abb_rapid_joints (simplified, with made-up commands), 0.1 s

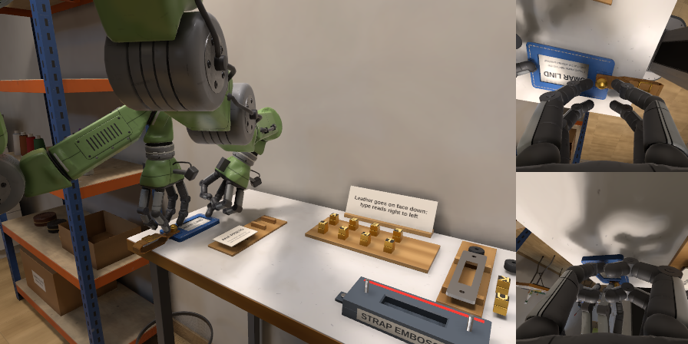R joints -25 23 31 32 159 135 -99, 432 93 22, -50 29 -81, -28 -95 -16, 0, tips 0 0 147, 18 11 109, -18 11 108, -18 -11 109. L joints -20 -17 8 125 110 159 141, 317 113 32, 1 0 -100, -98 -19 -1, 25, tips 19 21 147, 18 -21 147, -18 -20 146, -18 20 146. Torso joints 723. Base. Camera -103 -476 336, 76 59 -27, 61 -79 -1
T_ROB_R: MoveAbsJ [-24.6,23.4,30.9,31.5,159.1,134.8,-98.6], v10, fine, tool0;
T_ROB_R: g_MoveTo 0.0;
T_ROB_R: Set_thumb [0.2,0.3,146.6];
T_ROB_R: Set_index [18.4,11.0,108.6];
T_ROB_R: Set_middle [-18.4,11.2,108.2];
T_ROB_R: Set_ring [-18.4,-11.4,108.6];
T_ROB_L: MoveAbsJ [-19.8,-16.8,8.4,125.4,109.7,159.4,140.7], v10, fine, tool0;
T_ROB_L: g_MoveTo 25.4;
T_ROB_L: Set_thumb [18.6,20.6,146.8];
T_ROB_L: Set_index [18.4,-20.8,146.8];
T_ROB_L: Set_middle [-18.4,-20.1,146.5];
T_ROB_L: Set_ring [-18.4,20.4,146.2];
Set_torso [722.5];
Set_base [0.0,0.0,0.0];

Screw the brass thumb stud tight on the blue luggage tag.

T_ROB_R: MoveAbsJ [-24.6,23.4,29.8,31.5,159.4,133.2,-98.0], v80, fine, tool0;
T_ROB_R: Set_thumb [7.0,-4.4,150.7];
T_ROB_R: Set_index [18.4,10.9,108.7];
T_ROB_R: Set_ring [-18.4,-11.2,109.4];
T_ROB_L: MoveAbsJ [-19.0,-16.1,7.3,125.5,111.7,157.8,141.6], v50, fine, tool0;
T_ROB_L: g_MoveTo 16.7;
T_ROB_L: Set_thumb [18.6,15.5,146.8];
T_ROB_L: Set_index [18.4,-15.8,146.8];
T_ROB_L: Set_middle [-18.4,-15.1,146.5];
T_ROB_L: Set_ring [-18.4,16.4,146.2];
Set_base [-0.1,0.1,0.0];
